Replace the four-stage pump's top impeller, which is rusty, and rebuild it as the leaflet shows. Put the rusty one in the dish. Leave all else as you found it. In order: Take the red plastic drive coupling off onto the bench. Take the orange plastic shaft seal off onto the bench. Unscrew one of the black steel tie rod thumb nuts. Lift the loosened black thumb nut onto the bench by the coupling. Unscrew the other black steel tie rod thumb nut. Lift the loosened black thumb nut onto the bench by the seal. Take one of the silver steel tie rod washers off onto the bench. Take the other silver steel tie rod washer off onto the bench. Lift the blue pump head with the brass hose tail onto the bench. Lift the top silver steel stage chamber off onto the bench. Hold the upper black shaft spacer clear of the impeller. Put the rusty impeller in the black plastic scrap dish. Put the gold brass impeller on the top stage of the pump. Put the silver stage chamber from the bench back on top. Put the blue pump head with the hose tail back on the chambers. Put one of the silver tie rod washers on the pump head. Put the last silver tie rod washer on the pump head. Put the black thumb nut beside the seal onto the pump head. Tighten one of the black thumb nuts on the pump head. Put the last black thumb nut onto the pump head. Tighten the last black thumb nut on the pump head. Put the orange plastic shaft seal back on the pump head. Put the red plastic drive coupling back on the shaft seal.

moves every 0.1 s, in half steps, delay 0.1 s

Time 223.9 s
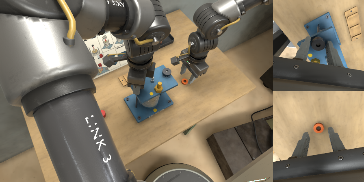C561 R559672361500600500451500587044e607566372 L506639329500600500508500600037e471533293

L501500498502388501500
L500500500502386501500
L500500500500386500500e490518500
L500500500500388500500
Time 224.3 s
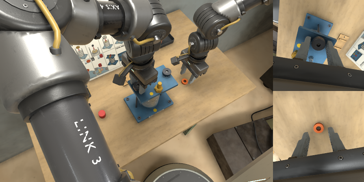C561 R559672361500600500451500587044e607566372 L506639329500600500432500573037e467538293

L500500500500388500500
L500500500500388500500
L500500500502388501500
L501500498502388501500e494514501
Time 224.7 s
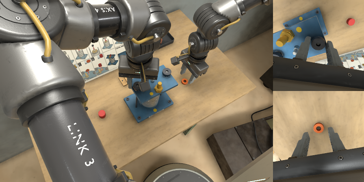C561 R559672361500600500451500587044e607566372 L506639329500600500400500498037e465542293

L501500498500390500500
L501500498500388500500
L502500501500390500500e500498500
L500500500500390500500
